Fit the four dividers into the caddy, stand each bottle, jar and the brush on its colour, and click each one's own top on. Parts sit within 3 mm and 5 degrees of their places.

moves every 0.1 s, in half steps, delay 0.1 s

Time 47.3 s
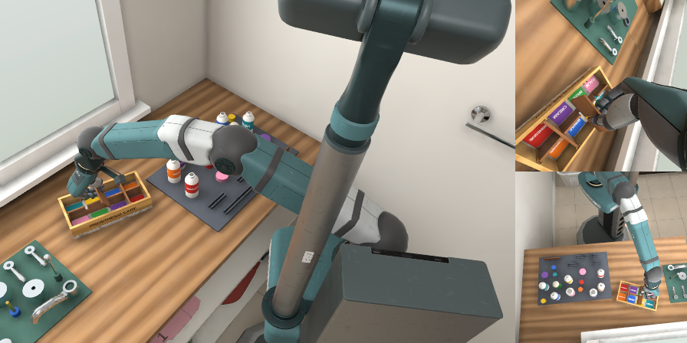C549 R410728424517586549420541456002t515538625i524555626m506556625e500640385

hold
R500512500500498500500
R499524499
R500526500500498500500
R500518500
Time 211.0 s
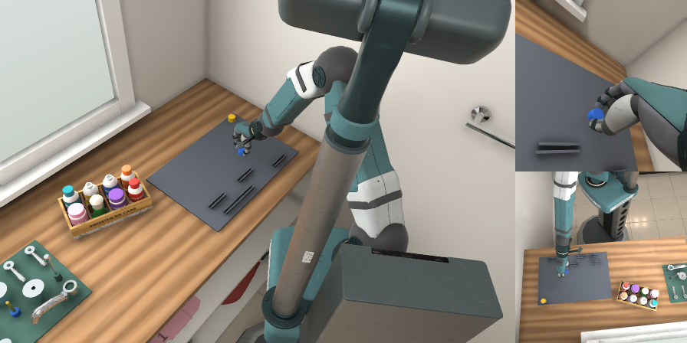C549 R508735479500600501453500588020t515529624i523564625m506564625e547609412

R386472445499476501500
R386472445500476500500
R386474445500476500500
R385474446500476500500
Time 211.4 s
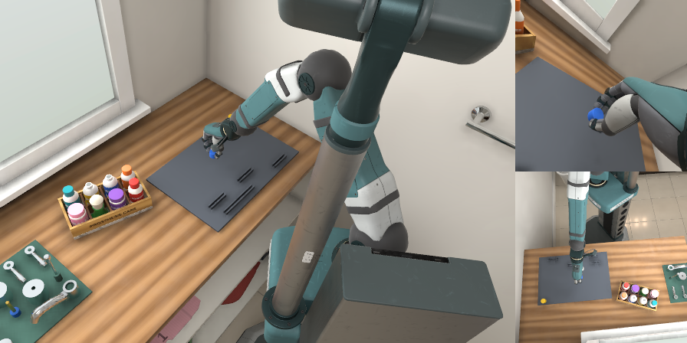C549 R485729468500600500439500579020t515529624i523564625m506564625e539608405

R386474445500478500500
R386472445499480501500
R386472445499480501500
R386472445500480500500
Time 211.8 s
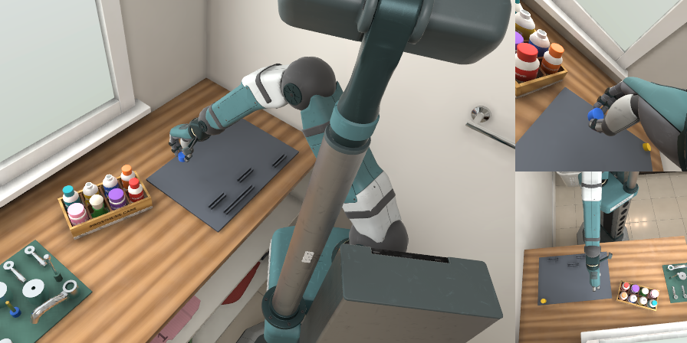C549 R462724458500600500427500568020t515529624i523564625m506564625e531609399

R387474443501480501500
R389474445501480501500
R389474445500482500500
R390476446499484501500
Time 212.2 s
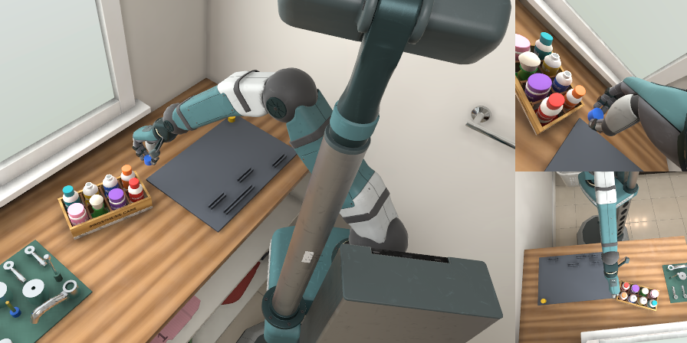C549 R439719448500600500418500557020t515529624i523564625m506564625e523613394

R403484451500486503500
R419492460501488501500
R447500473500492500500
R472508485
